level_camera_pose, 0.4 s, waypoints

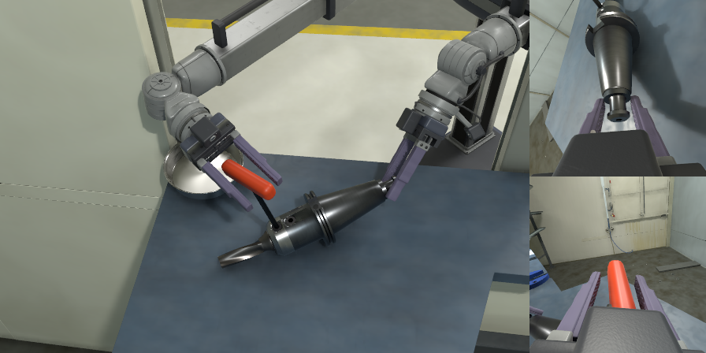R -55 732 592, 65 13 -75, -75 22 -62, 47. L 156 862 688, -50 68 -54, -17 53 83, 35. Camera 930, -5 76 64, 100 6 0
R486683398565513425425522438047 L539715422450568446483553583035

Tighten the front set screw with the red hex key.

R483684397556515418419534451000 L539715422449567446483553583000
